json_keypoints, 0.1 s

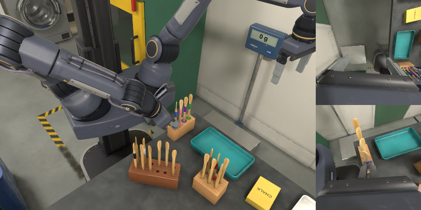R 363 62 71, 6 64 -77, 100 -8 1, 7. L 499 390 233, 0 0 -100, 0 -100 0, 110. Camera 834 -291 666, -64 39 -66, 52 85 0
{"right": {"points": [355.8, -14.1, 163.4, 349.6, 63.6, 71.2, 376.1, 61.4, 71.4]}, "left": {"points": [499.6, 390.3, 353.1, 499.4, 325.2, 233.2, 499.4, 455.2, 233.1]}}

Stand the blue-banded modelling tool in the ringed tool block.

{"right": {"points": [355.3, -14.2, 163.0, 341.8, 64.1, 70.6, 383.3, 60.5, 71.0]}, "left": {"points": [499.4, 390.1, 353.2, 499.4, 325.1, 233.2, 499.3, 455.1, 233.2]}}
